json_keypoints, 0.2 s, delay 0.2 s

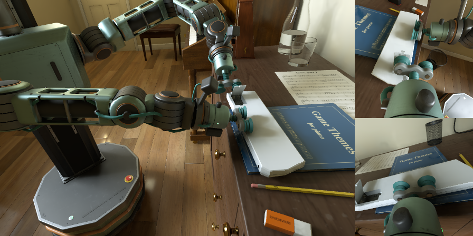R 722 311 505, 63 74 -24, 76 -65 -1, 40. L 614 370 521, 66 -53 -54, -64 -77 -4, 40. Camera 894 -29 782, -64 49 -59, 65 75 -8
{"right": {"points": [646.7, 222.3, 533.3, 699.7, 330.5, 505.2, 745.2, 291.4, 504.6]}, "left": {"points": [534.5, 433.6, 585.2, 594.3, 347.3, 519.9, 632.9, 393.3, 522.1]}}

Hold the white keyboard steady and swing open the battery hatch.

{"right": {"points": [649.0, 223.8, 512.5, 701.3, 331.8, 482.7, 747.0, 292.9, 482.4]}, "left": {"points": [561.6, 407.4, 640.8, 609.8, 332.7, 554.8, 648.4, 378.5, 557.6]}}
